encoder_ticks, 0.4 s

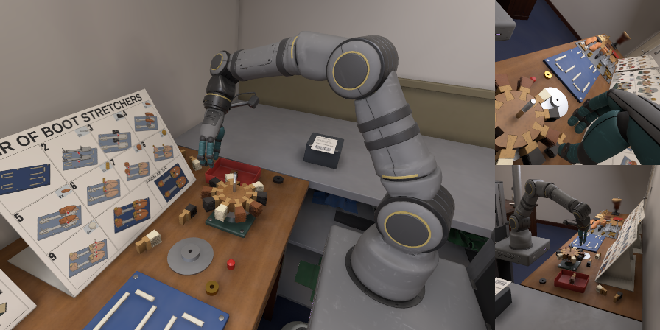R joints 18 28 -2 79 35 89 -117, 478 -45 161, 0 -1 -100, -4 100 -1, 23, tips 12 21 105, 20 57 105, 5 57 105. Torso joints 472. Base. Camera 209 430 486, 30 -80 -53, -92 -38 6
2249,2368,2027,2946,2442,3056,711,23,12,21,105,20,57,105,5,57,105,472,0,0,2048

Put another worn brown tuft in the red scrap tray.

2194,2450,2027,2953,2406,3042,568,23,12,22,105,20,57,105,5,57,105,472,0,0,2048
